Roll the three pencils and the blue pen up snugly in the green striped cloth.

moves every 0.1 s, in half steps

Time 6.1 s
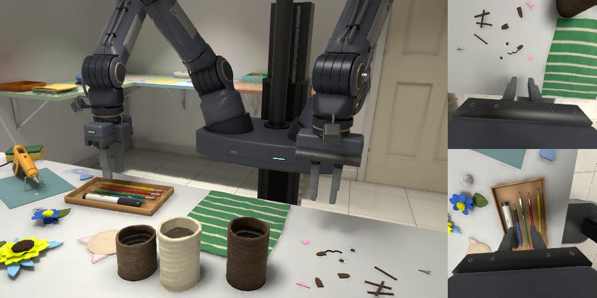C519 R437579428500600500533500594034e448469486 L548575390500600500408500538024e582462436

R517526500500488500500
R513532499
R506534499
R501534498
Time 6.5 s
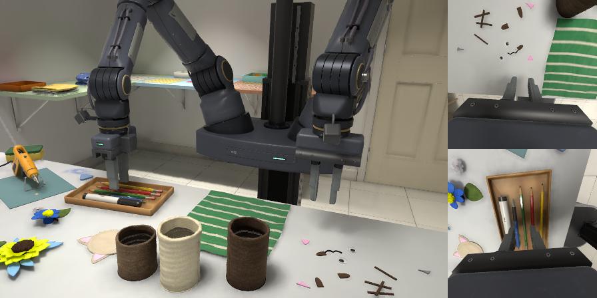C519 R440585427500600500527500596032e448472482 L548575390500600500408500538024e582462436

R498530496
R498526496
R501520498e490516490
R502514501
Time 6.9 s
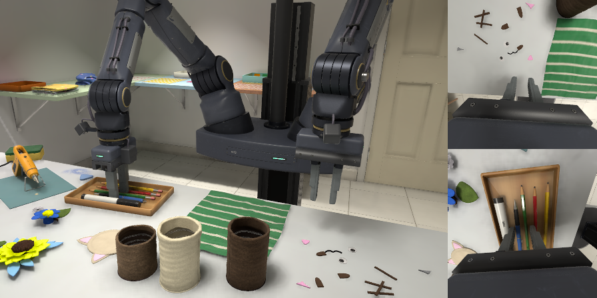C519 R440592426500600500527500596032e446476479 L548575390500600500408500538024e582462436

hold
hold
hold
R502502501
